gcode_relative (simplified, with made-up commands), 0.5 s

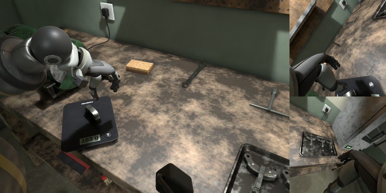R 519 47 215, 0 0 -100, 100 0 0, 81, tips 13 -10 103, 18 89 104, 3 90 105, -11 90 102, -24 88 86. L 362 498 154, -8 12 -99, -84 -54 0, 45, tips 12 -10 105, 20 -68 105, 6 -68 106, -8 -34 56, -18 -33 50. Camera 400 34 497, 12 77 -63, 98 -19 -5

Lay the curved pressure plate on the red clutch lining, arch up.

M2
